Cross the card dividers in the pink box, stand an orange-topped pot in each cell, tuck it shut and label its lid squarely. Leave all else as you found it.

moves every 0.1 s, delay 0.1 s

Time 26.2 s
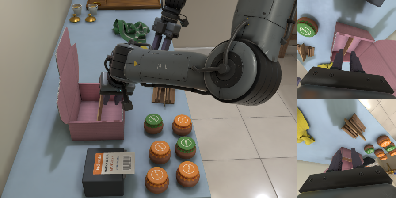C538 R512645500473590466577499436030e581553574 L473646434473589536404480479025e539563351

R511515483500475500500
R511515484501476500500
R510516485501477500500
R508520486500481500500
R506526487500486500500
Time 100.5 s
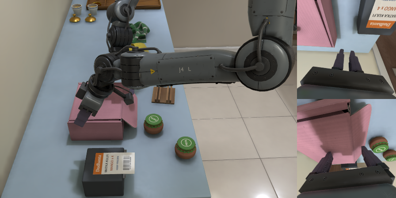C538 R474662453492589454600509502090e514554534 L453647411452587503488497401020e556570372

hold
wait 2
R504498501
R504489503
R502478505500499499500
R500471508500498501460e492486524
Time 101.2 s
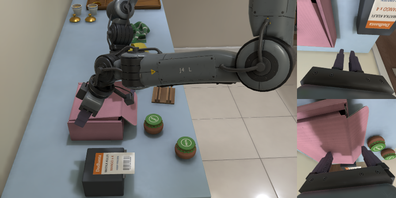C538 R476659454494589455600508502090e514554536 L453647411452588503488497401020e557570371

R502470513499494504460e493484532
R505472520498489508460
R507474527498485512500
R507474530497483514460
R508475530497482515464
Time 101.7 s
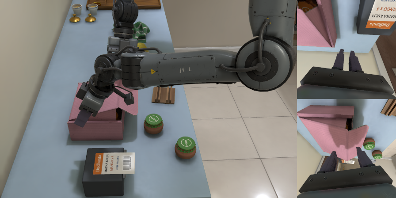C538 R478642465489587451595523520054e512546556 L453647411452588503488497401020e557570372

R508475530497481516500 L500500500
R509476529496481516500
R508478529496482516500
R508482526497482516500
R508487523498482516500
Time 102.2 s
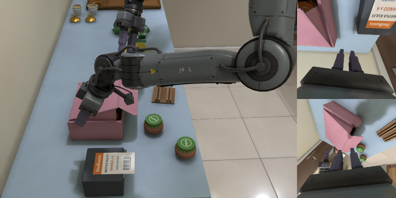C538 R482629481483579441571551548026e520535579 L453647411452587503488497401020e557570372

R506492519498483517500
R506497517497483517500e511491514
R507503513497483517500
R505507510498483518500
R506513507498484519500
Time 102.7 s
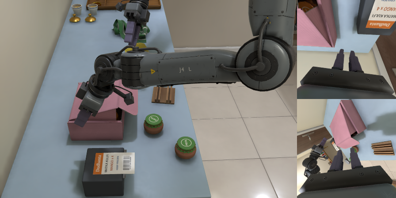C538 R486627491480570431532571563026e527529589 L453647411452587503488497401020e557570372

R505518504498485519500
R505523500498485519500
R503527497498485519500
R503530495499486520500
R504532494499486520500
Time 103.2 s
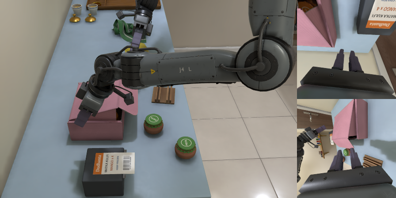C538 R488639491478559422485577563026e529536586 L453647411452588503488497401020e557570372

R505534493498486520500
R503534493498486520500
R504533493498487519500
R503531493498488517500
R502530490499491512500
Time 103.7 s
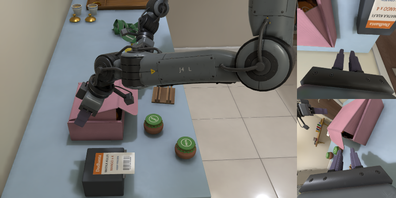C538 R491658488479547414442565550026e529551570 L453647411452587503488497401020e557570372

R498528487500495507500
R497522488
R498515491
R499508497
R500503499
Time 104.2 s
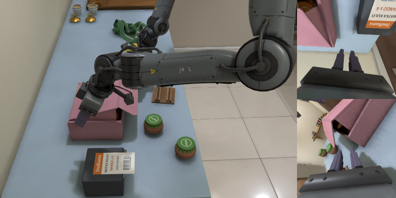C538 R490669481481545413433560545026e533564551 L453647411452588503488497401020e557570372

hold
R499500500
hold
hold
hold
R500494505
